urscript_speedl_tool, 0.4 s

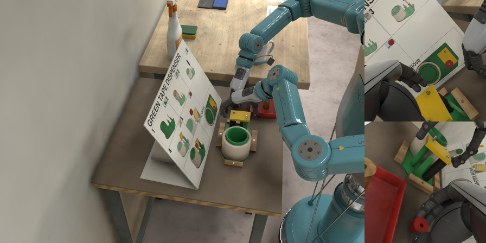R 185 971 1028, 0 100 0, -52 0 -85, 21, tips 16 30 124, 24 66 125, 6 66 125. L 172 902 888, -3 100 3, 98 3 -21, 84, tips 15 3 124, 21 -96 125, 4 -96 125. Base. Camera 989, -2 72 69, 100 3 0

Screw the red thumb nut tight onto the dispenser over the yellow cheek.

speedl(in_tool([0.000, 0.000, 0.000, 0.00, 0.00, 0.00]), a=5) # right
rq_move(238) # right
set_thumb([-0.001, 0.002, 0.000]) # right
set_index([0.000, -0.002, -0.001]) # right
set_middle([0.000, -0.002, -0.002]) # right
speedl(in_tool([0.000, 0.000, -0.014, 0.00, 0.00, 0.00]), a=5) # left
rq_move(30) # left
set_thumb([0.000, 0.000, 0.000]) # left
set_index([0.000, 0.000, 0.000]) # left
set_middle([0.000, 0.000, 0.000]) # left
set_base([0.000, 0.000, 0.000])
